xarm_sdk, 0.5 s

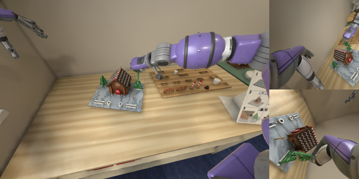R 596 -262 172, 52 -32 -79, 56 83 4, 0, tips 15 37 124, 17 55 125, 6 45 63, -11 43 56. L 650 151 374, 17 -20 -97, -63 74 -26, 96, tips 15 12 123, 21 -106 124, 4 -106 125, -13 -107 122. Base. Camera 161 -35 511, 64 -30 -71, -43 -91 0
right.set_servo_cartesian([595.9, -262.1, 172.3, 177.3, 37.7, 144.4])
right.set_gripper_position(0)
right.move_thumb(15.1, 37.2, 123.8)
right.move_index(16.7, 55.2, 124.9)
right.move_middle(6.3, 45.2, 62.5)
right.move_ring(-10.7, 43.1, 56.0)
left.set_servo_cartesian([650.2, 150.7, 374.3, -164.9, -0.1, -139.6])
left.set_gripper_position(850)
left.move_thumb(15.1, 12.0, 123.1)
left.move_index(21.1, -105.7, 124.2)
left.move_middle(4.0, -106.2, 125.3)
left.move_ring(-12.5, -106.8, 121.6)
base.move(0.0, 0.0, 0.0)

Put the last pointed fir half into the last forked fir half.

right.set_servo_cartesian([595.6, -261.8, 146.5, 176.0, 37.5, 143.4])
right.move_thumb(16.9, 47.2, 120.7)
right.move_index(17.9, 46.3, 122.1)
right.move_middle(6.3, 45.2, 62.4)
right.move_ring(-10.8, 43.2, 56.0)
left.set_servo_cartesian([650.3, 150.8, 374.1, -164.9, -0.1, -139.6])
base.move(0.0, -0.1, 0.0)
